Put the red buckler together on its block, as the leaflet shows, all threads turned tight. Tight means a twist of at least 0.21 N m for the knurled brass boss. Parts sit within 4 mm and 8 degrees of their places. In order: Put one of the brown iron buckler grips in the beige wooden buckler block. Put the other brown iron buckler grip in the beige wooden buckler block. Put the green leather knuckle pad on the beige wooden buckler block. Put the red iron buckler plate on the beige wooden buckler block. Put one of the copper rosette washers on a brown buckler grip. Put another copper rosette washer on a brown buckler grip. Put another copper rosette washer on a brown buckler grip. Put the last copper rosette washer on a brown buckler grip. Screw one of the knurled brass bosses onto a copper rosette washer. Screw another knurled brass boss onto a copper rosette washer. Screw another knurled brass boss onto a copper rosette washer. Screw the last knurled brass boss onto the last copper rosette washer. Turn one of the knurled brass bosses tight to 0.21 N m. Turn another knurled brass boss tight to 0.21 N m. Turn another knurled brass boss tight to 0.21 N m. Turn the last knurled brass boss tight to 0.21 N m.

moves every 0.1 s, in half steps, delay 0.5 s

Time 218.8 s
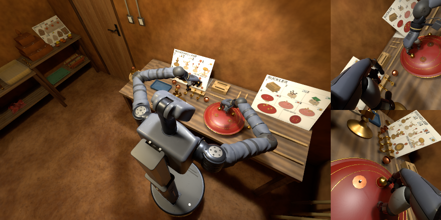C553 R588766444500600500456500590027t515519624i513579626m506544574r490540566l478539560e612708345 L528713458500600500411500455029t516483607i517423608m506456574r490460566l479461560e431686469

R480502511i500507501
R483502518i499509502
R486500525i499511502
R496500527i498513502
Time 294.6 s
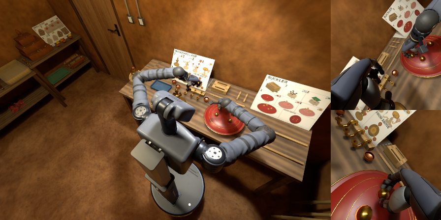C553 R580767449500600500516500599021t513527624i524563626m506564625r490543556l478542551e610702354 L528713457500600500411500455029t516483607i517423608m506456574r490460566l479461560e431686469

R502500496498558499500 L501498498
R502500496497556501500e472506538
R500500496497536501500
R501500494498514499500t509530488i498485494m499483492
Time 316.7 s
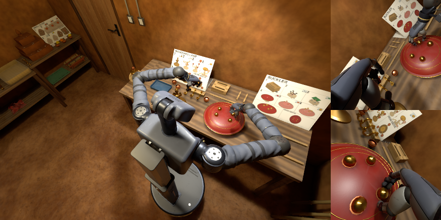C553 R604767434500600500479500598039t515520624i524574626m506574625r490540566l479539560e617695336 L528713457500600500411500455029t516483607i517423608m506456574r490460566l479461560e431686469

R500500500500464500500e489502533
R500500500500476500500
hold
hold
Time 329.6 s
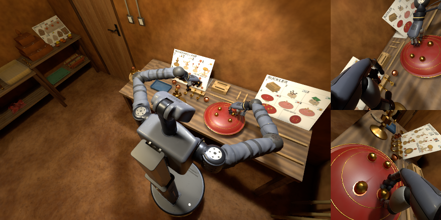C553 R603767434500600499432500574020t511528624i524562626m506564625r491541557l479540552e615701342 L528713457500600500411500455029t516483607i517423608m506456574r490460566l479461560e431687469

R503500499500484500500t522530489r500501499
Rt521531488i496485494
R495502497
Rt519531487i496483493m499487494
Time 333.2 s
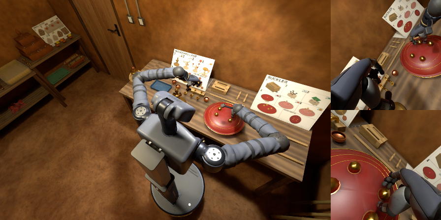C553 R603767434499600499541501591040t515519624i524574625m506574625r490540566l478539560e617693338 L528713457500600500411500455029t516483607i517423608m506456574r490460566l479461560e431687469

R493498490500464500500
R492500488499464502500
R494498489499464502500
R494500489500464500500
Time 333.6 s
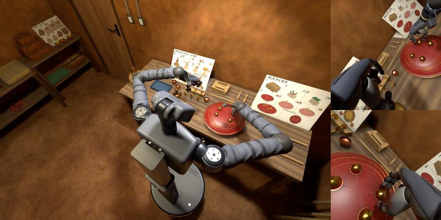C553 R602760433500600499530501595039t515520624i524574625m506574625r490540566l478539560e617690336 L528713457500600500411500455029t516483607i517423608m506456574r490460566l479461560e431687469

R493500490500464500500
R493500490500464500500
R493498490500464500500
R494500489500462500500
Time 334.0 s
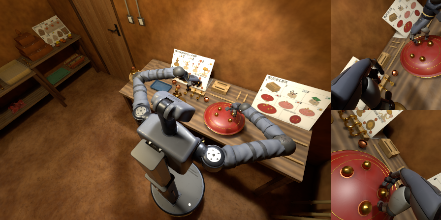C553 R600760430500600499504501600039t515520624i524574625m506574625r490540566l478539560e618687332 L528713457500600500411500455029t516483607i517423608m506456574r490460566l479461560e431687469

R494500489500462500500
R493500490502464501500e500508500
R492498490502464501500e499508506
R492498490500462500500
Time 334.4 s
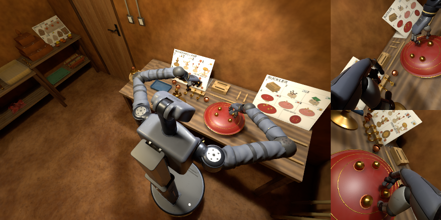C553 R599759428500600499478501597039t515520624i524574625m506574625r490540566l478539560e618688331 L528713457500600500411500455029t516483607i517423608m506456574r490460566l479461560e431687469

R493500490500462500500
R494500489500464500500
R494500489500464500500
R492500490498464499500
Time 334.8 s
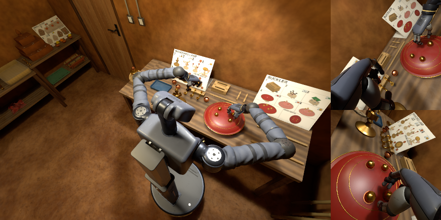C553 R598760426500600500452500588039t515520624i524574625m506574625r490540566l479539560e618691330 L528713457500600500411500455029t516483607i517423608m506456574r490460566l479461560e431687469

R492500490498464499500
R493500490500464500500
R495500491500466500500e496500518
R495500491500470500500
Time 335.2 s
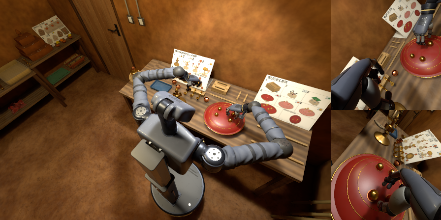C553 R596759424500600500430500571039t515520624i524574625m506574625r490540566l478539560e618694331 L528713457500600500411500455029t516483607i517423608m506456574r490460566l479461560e432687469

R496498494500474500500
R494498495499480502500
R497504497498488499500
R499514497498494499500
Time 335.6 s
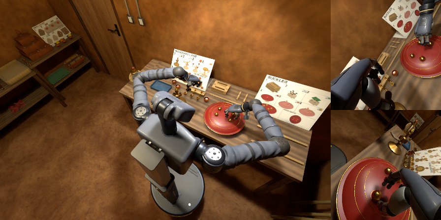C553 R595759422500600500413500550039t515520624i524574625m506574625r490540566l479539560e617696335 L528713457500600500411500455029t516483607i517423608m506456574r490460566l479461560e432687469

R501520498
R501522498500500500500
R501522498
R500520500
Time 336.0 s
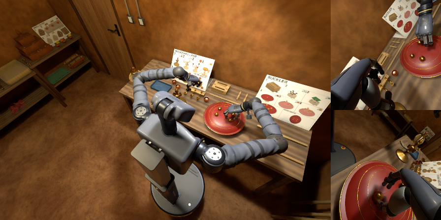C553 R594759420500600500406500534039t515520624i524574625m506574625r490540566l478539560e616696338 L528713457500600500411500455029t516483607i517423608m506456574r490460566l479461560e432687469

R500516500
R500508500
hold
hold
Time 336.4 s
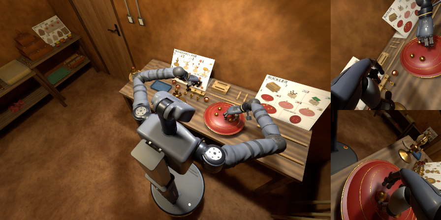C553 R594763420500600499405501532039t515520624i524574625m506574625r490540566l479539560e616698339 L528713457500600500411500455029t516483607i517423608m506456574r490460566l479461560e432687469

R497502501
Rt500504500i500496500m500497500
R497502501i500495500m500496500
Rt500504500i500495500m500496500
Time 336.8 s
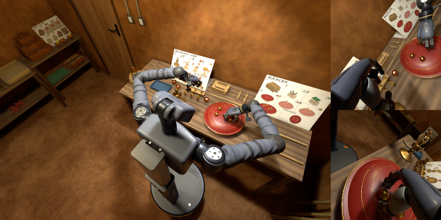C553 R594766420501600499405501532039t515520624i524574625m506574625r490540566l479539560e616700340 L528713457500600500411500455029t516483607i517423608m506456574r490460566l479461560e432687469

Rt500501500i500495500m500496500
Rt500499500i500495500m500496500
Ri500495500m500496500
Ri500494500m500496500
Ri500494500m500496500
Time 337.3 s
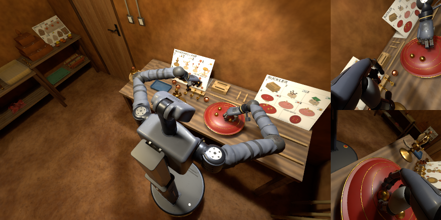C553 R594767420501600499405501532033t515522624i524570625m506571625r490540566l479539560e616700340 L528713457500600500411500455029t516483607i517423608m506456574r490460566l479461560e432687469

Ri500494500m500496500
Ri499494500m500496500
Ri499499499m500496500
Rt501510499i499494498m500497499r500500499l500500499
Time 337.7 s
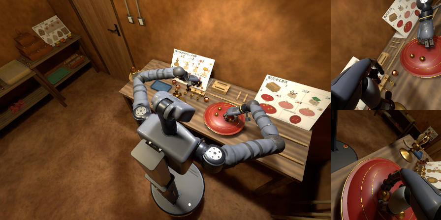C553 R593767420501600499405501532029t515522624i524565625m506567625r490540566l479539560e616700340 L528713457500600500411500455029t516483607i517423608m506456574r490460566l479461560e432687469

Rt502522495i498490496m500493496r500500497l501500497
Rt502527492i497487495m500490495
Rt501522494i497489496m500491496r500500497
Rt501522494i498486495m500489496r500500497l501500498
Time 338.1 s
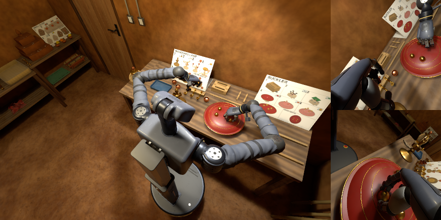C553 R593767420500600499405501532025t515521624i524559626m506562625r490540566l479539560e616700340 L528713457500600500411500455029t516483607i517423608m506456574r490460566l479461560e432687469

Rr500500497l500500498
R500500500r500500497l500500498
Ri496488496r500500497l500500498
R500500500500504500500
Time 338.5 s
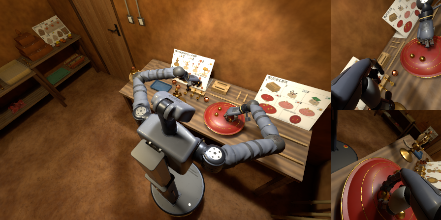C553 R593767420501600499405501532020t515525624i524559626m506562625r490540564l479539557e616700340 L528713457500600500411500455029t516483607i517423608m506456574r490460566l479461560e432687469

R500500500500524500500m499489495r500501497l500501498e506492478
R500500500500544500500t502524493i497487495m499488495
R502500501500554500500t503525492m499487494l500501498
R502500501500558500500t504524493m499488495r499501499
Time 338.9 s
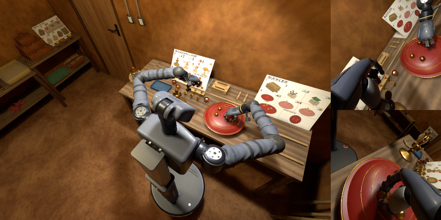C553 R593767420501600499405501532020t515524624i525557625m507562625r490540560l479539555e616700340 L528713457500600500411500455029t516483607i517423608m506456574r490460566l479461560e432687469

R503500499500558500500t504525492m499487494l500501499e508478459
R501500498501558498500t505528491i497485494m499486493r499501499
R501502498501558498500t505531489i497484493m499484492r500502499
R502500496500558500500
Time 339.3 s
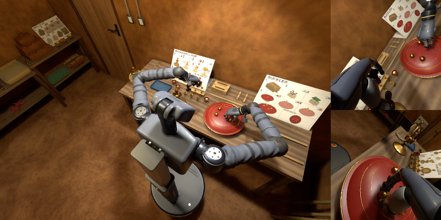C553 R593767420500600499415501552020t514524624i524557626m507562625r490541557l479540552e617699336 L528713457500600500411500455029t516483607i517423608m506456574r490460566l479461560e432687469

R502500496500558500500
R502502496500558500500m499482492
R502502496498556499500
R503502495498558499500t508529490
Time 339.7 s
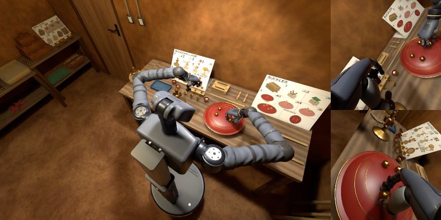C553 R593767420500600499444501583020t514525624i524557626m506563625r490542556l478541551e618695328 L528713457500600500411500455029t516483607i517423608m506456574r490460566l479461560e431687469

R503502495498560499500e500514500
R503502495498560499500
R503502495498558499500t509528490m500480490
R503502493498560499500
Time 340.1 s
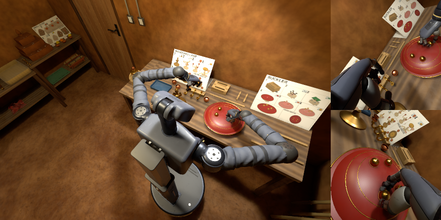C553 R593767421499600500483500599018t512526624i525556625m506564625r490543556l478541551e619691325 L528713457500600500411500455029t516483607i517423608m506456574r490460566l479461560e431687469

R502502492498560499500e495516531
R502502492498560499500t509527490m497478489e494512537
R504502491498560499500t503523491m496476488e492514542
R506502487496560498500t498519493i497489496m495473487e491514544
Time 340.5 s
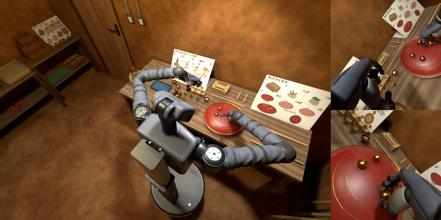C553 R593766421499600500525500597018t512527624i525556625m506565626r490543556l478541551e619693326 L528713458500600500411500455029t516483607i517423608m506456574r490460566l479461560e431687469

R507502485496560498500t495512495i497490496m495480492e490510546
R506502483496556498500
R505504480495538497500i497488495
Rt496513495i497486494m498477491
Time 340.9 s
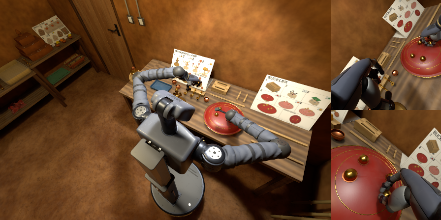C553 R592766422498600501563500578004t523540620i523551623m510566626r490543556l478541551e618697332 L528713458500600500411500455029t516483607i517423608m506456574r490460566l479461560e431687469

hold
hold
R501498494500500500500
Rt497512494i499486494
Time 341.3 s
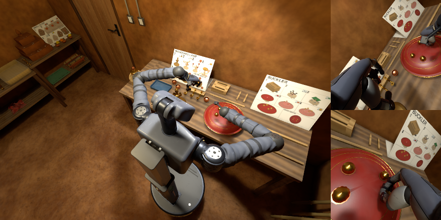C553 R593766423499600502588500548000t522545619i522551624m506566627r490543556l478541551e615699342 L528713458500600500411500455029t516483607i517423608m506456574r490460566l479461560e431687469

Rt498514494i499484494m500477490
Rt497514493
R494500489i497482492 L496498498
Rt496516493i497481492m494478490
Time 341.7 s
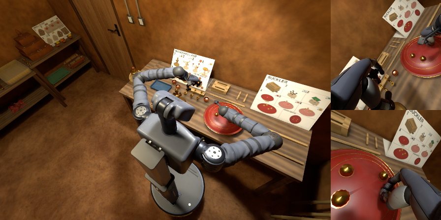C553 R593766423500600502589499546000t521546620i521551625m506565627r490543556l478541551e615700344 L528713458500600500411500455029t516483607i517423608m506456574r490460566l479461560e431687469

Rt496516492 L497498497
R497498497500500500500i494481492 B500500500
Rt496517490i493482492m494478489
hold
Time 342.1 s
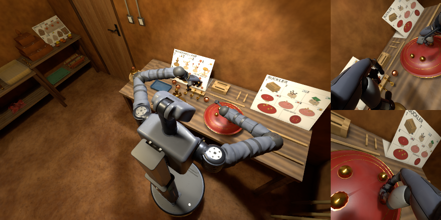C553 R594765423500600503589499546000t523545620i521552626m511561627r490543556l478541551e615700343 L528713458500600500411500455029t516483607i517423608m506456574r490460566l479461560e432687469

Ri494484493
Rt498517489
Rt499515491i492489495
Rt501511493i493490495
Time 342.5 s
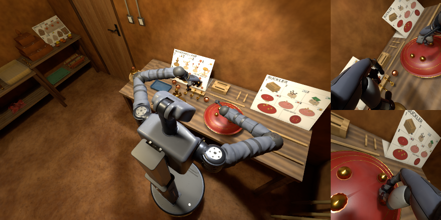C553 R595765424500600504589498545000t522543621i524551626m510558627r490543556l478541551e615700343 L528713458500600500411500455029t516483607i517423608m506456574r490460566l479461560e431687469

Rt503506496i497494497m501481490
Rt504494501i503501501m502491494r500499502l500499501
Rt503477505i505520505m501508498r500499504l500499503
Rt501470506i505530505m500515498r500498509l500499505
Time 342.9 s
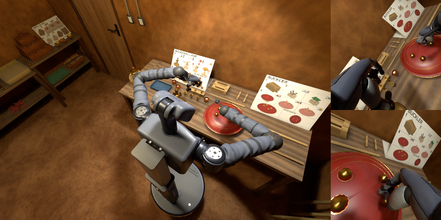C553 R594765425500600505589498546000t515550616i525545624m504557627r490543556l478541551e615700343 L528713458500600500411500455029t516483607i517423608m506456574r490460566l479461560e431687469

Rt501463507i504527504m500516499l501499504
Rt500464508i501519500m500511500r500499505
Rt499482503i499509499m500504500r500500502l500500502
Rt500500501i499507498l500500502
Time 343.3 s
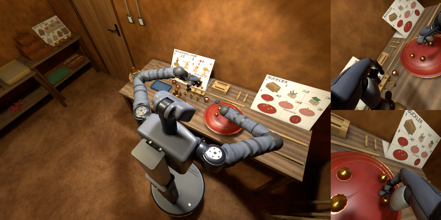C553 R595765424500600504589498545000t513550615i523547625m507558627r490542557l478541552e615700343 L528713458500600500411500455029t516483607i517423608m506456574r490460566l479461560e431687469

R500502496498496499500t500506500i499502498r500500501
R498506486493484501500t500507501i499499498l500500502
R498510481493470501500
R500506487498456499500l501500501
